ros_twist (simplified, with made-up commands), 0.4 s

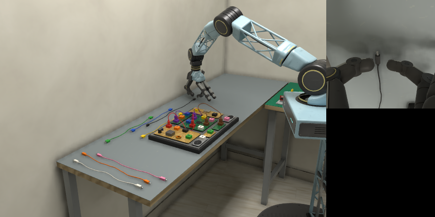R 640 -593 27, 0 0 -100, -88 48 0, 23, tips 0 -24 158, 30 124 158, 0 22 160, -30 124 157. Base. Camera 443 1474 739, 18 -92 -36, -98 -19 -3

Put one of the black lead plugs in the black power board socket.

twist: {linear: {x: 0.013, y: 0.002, z: -0.043}, angular: {x: 0.00, y: 0.00, z: 0.12}}
gripper: {position: 0.023}
thumb: {thumb_x: 0.000, thumb_y: 0.000, thumb_z: 0.000}
index: {index_x: 0.000, index_y: 0.000, index_z: 0.000}
middle: {middle_x: 0.000, middle_y: 0.000, middle_z: 0.000}
ring: {ring_x: 0.000, ring_y: 0.000, ring_z: 0.000}
cmd_vel: {linear: {x: 0.000, y: 0.000}, angular: {z: 0.000}}
